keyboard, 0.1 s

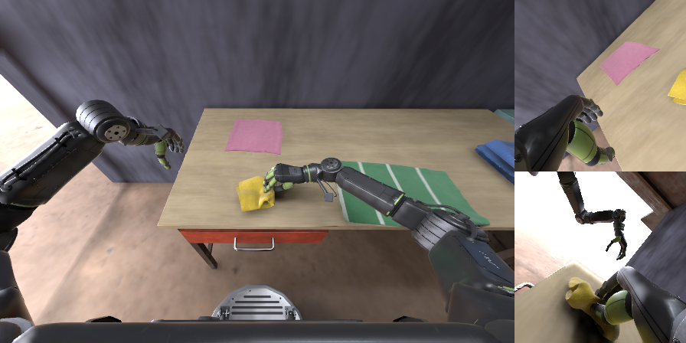R 40 510 361, -63 78 0, -78 -63 -1, 2, tips 17 34 125, 22 52 126, 2 50 127, -13 47 122, -28 49 109. L -270 387 401, 0 100 0, -17 0 -98, 60, tips 15 -9 124, 21 -84 125, 4 -84 125, -13 -84 122, -28 -87 109. Base. Head 0 49. Camera 1357, 0 75 66, 100 0 0

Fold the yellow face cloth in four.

R> d9 f3 l1 x2 L> x1
